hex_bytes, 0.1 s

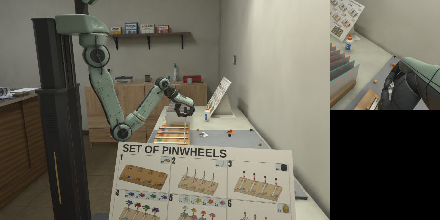R 115 387 1503, 5 98 21, 99 -7 8, 1, tips 22 41 128, 25 68 130, 8 54 76, -14 51 68. Base. Camera 498, -1 22 98, 100 2 0

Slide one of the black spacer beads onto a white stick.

7F680181A800800800FFF800800800800800800800800800800800800800800800
